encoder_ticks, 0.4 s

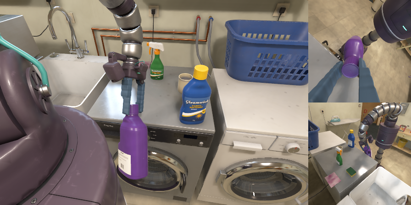R joints -36 25 29 12 -22 28 -66, 416 -24 938, -59 1 -81, -68 55 49, 56. Torso joints 386. Camera -54 -215 1397, 76 12 -64, 16 -99 -1
1641,2336,2379,2186,1799,2372,1302,56,386

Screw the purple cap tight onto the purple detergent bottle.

1638,2339,2373,2179,1807,2380,1307,47,387
